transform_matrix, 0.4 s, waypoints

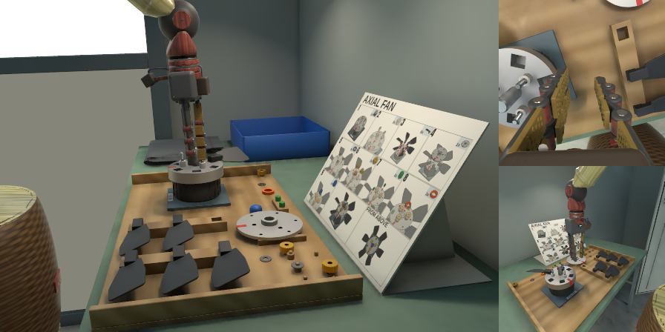R 515 13 155, 4 -2 -100, -33 -95 0, 31. Base. Camera 416 -909 387, 23 93 -28, 97 -24 -3
matrix: 0.945 -0.325 0.042 0.515 -0.325 -0.946 -0.015 0.013 0.045 0.001 -0.999 0.155; gripper: 0.031
base: 0.000 0.000 0.000

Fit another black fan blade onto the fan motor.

matrix: 0.903 0.426 0.052 0.496 0.425 -0.905 0.023 -0.024 0.057 0.002 -0.998 0.140; gripper: 0.032
